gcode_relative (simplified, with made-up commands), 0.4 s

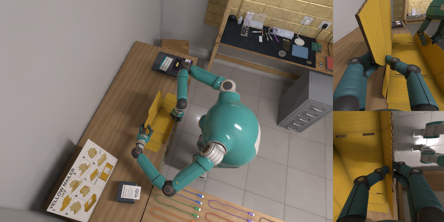R 363 -26 45, 12 1 -99, -99 6 -12, 0, tips 0 -6 144, 12 7 146, -12 7 146. L 519 117 93, 5 -96 -27, -99 -1 -14, 0, tips 0 -1 141, 12 -15 144, -12 -13 145. Base. Camera 244 689 1510, 12 -45 -88, -94 -33 4

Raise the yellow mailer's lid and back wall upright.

T1 G91 G1 X8.0 Y-0.4 Z1.5 A0.1 B5.2 C-0.1 S0.0
T1 M100 (thumb) 0.0 -0.9 1.5
